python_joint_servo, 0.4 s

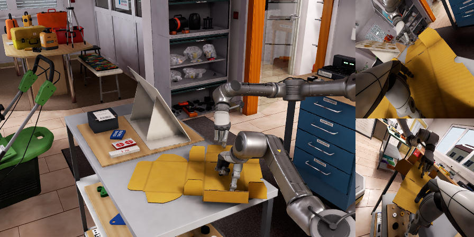R joints 47 56 -36 88 109 -74 -58, 648 -266 8, 0 16 -99, 4 99 16, 19, tips 16 26 122, 17 75 124, 7 47 80, -11 44 71. L joints 52 35 -50 110 54 -69 1, 637 18 14, 18 5 -98, -36 93 -2, 72, tips 9 11 132, 16 -109 135, 7 -47 80, -11 -43 71. Torso joints 663. Base. Camera 664 1046 692, 13 -91 -39, -99 -13 -2
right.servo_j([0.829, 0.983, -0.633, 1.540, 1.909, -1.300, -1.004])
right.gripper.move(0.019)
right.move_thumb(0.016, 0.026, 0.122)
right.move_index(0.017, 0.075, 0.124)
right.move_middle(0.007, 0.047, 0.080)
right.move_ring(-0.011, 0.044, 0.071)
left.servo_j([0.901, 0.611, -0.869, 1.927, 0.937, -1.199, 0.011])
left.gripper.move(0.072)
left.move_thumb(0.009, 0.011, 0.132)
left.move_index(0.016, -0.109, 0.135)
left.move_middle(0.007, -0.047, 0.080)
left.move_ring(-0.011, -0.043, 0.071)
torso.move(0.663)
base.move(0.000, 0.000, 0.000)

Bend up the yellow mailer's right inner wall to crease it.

right.servo_j([0.834, 0.966, -0.643, 1.558, 1.891, -1.284, -0.974])
right.gripper.move(0.018)
right.move_thumb(0.016, 0.026, 0.123)
left.servo_j([0.876, 0.611, -0.871, 1.914, 0.934, -1.170, -0.005])
left.gripper.move(0.058)
left.move_thumb(0.010, 0.006, 0.133)
left.move_index(0.018, -0.098, 0.137)
left.move_middle(0.007, -0.046, 0.079)
left.move_ring(-0.011, -0.044, 0.071)
torso.move(0.662)
